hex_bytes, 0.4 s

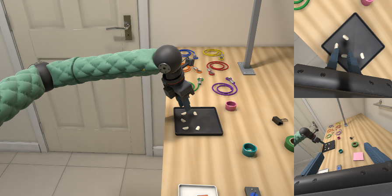R 354 296 314, 7 29 95, 99 11 -11, 110. L 114 524 791, 30 93 19, 51 0 -86, 24. Camera 584, -2 53 85, 100 4 0

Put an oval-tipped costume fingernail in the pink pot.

8008018088008008000007CB72381E7FE80A7D9C86
